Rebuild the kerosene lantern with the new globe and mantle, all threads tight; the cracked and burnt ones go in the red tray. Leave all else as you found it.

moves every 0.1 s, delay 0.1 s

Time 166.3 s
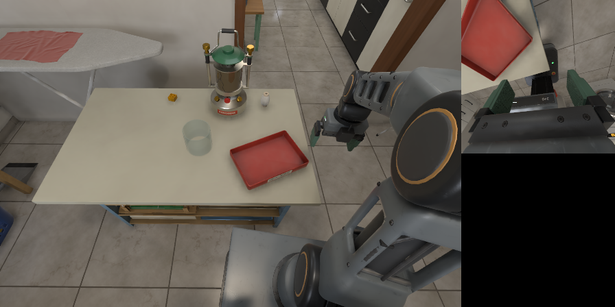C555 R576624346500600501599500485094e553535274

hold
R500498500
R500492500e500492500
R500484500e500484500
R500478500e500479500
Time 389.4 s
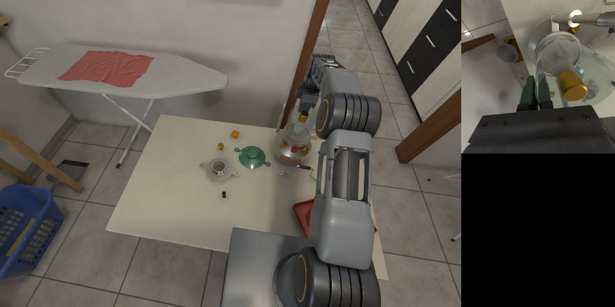C555 R575650407500600501477501403006e560578326

R500505500
R500505500
R500504500500499500500
R500504500
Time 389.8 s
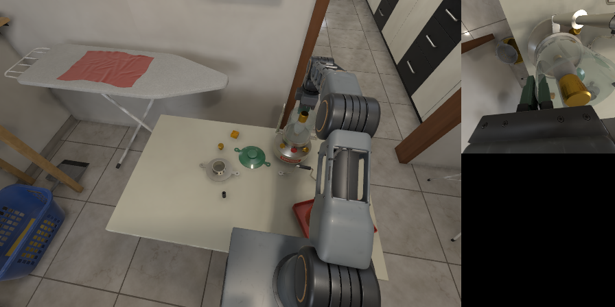C555 R575653407500600501477501403006e561579327

R500504499
R500504499
R500504500
R500504500
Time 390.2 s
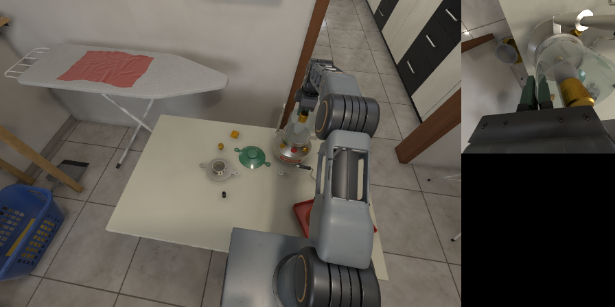C555 R575655407500600501478501403006e561579327

R500499500
hold
hold
hold
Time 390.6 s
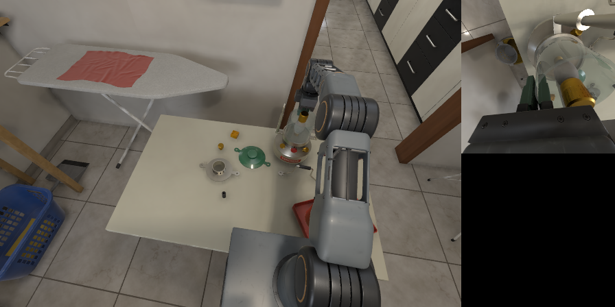C555 R575655407500600501478501403006e561579327

hold
hold
R500500500500500500516
hold
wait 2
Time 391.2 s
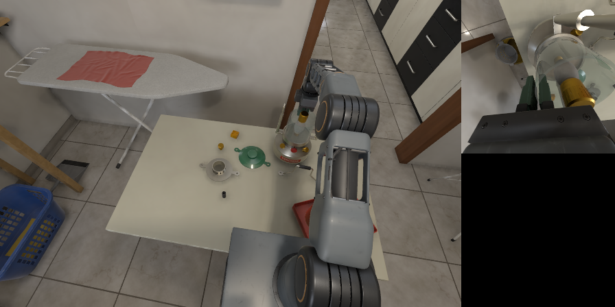C555 R575655407500600501478501403012e561579327

hold
hold
R500489500
R500476500
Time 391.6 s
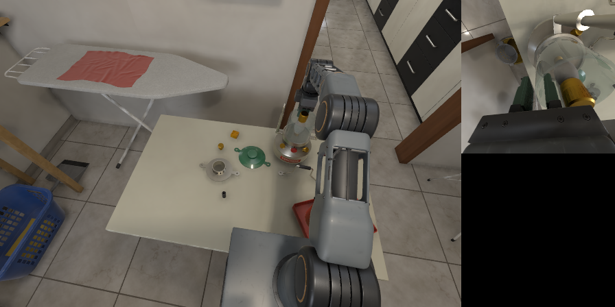C555 R575654407500600501478501403022e561579327

R500464500
R499460499500500500540
R495463498500500500540
R488471495499500500540
